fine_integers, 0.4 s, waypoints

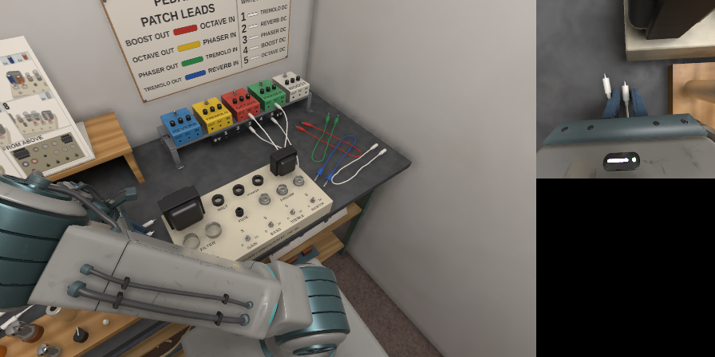R 463 234 23, 3 -34 -94, -99 -10 0, 21. Base. Head -30 50. Camera -9 112 666, 56 -32 -76, -50 -87 0
46327,23434,2254,21402,-19328,3760,2054,0,0,0,-5225,8663

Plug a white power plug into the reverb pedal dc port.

46268,23446,1359,21464,-19265,3849,2054,-18,1,-8,-5221,8662
